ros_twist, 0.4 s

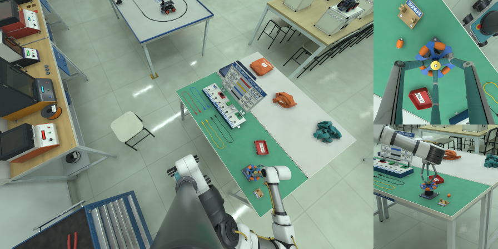R 493 -210 106, 0 0 -100, -29 96 0, 21, tips 0 -17 198, 14 7 198, -16 8 198. Base. Camera 2 39 1185, 16 33 -93, 89 -46 0

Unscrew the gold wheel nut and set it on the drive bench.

twist: {linear: {x: 0.001, y: 0.000, z: 0.001}, angular: {x: 0.00, y: 0.01, z: 1.94}}
gripper: {position: 0.006}
thumb: {thumb_x: 0.000, thumb_y: 0.000, thumb_z: 0.000}
index: {index_x: 0.000, index_y: 0.000, index_z: 0.000}
middle: {middle_x: 0.000, middle_y: 0.000, middle_z: 0.000}
cmd_vel: {linear: {x: 0.000, y: 0.000}, angular: {z: 0.000}}
